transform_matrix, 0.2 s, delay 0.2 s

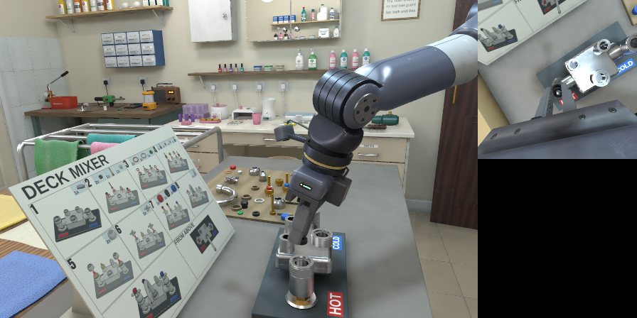R 568 416 139, 29 -6 -96, -21 -98 0, 19. Base. Camera 479 931 416, 33 -90 -28, -94 -33 -4
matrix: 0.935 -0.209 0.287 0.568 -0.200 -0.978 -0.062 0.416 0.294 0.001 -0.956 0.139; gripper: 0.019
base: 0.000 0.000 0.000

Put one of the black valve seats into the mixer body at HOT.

matrix: 0.935 -0.208 0.288 0.567 -0.200 -0.978 -0.058 0.420 0.294 -0.003 -0.956 0.122; gripper: 0.000
base: 0.000 0.000 0.001
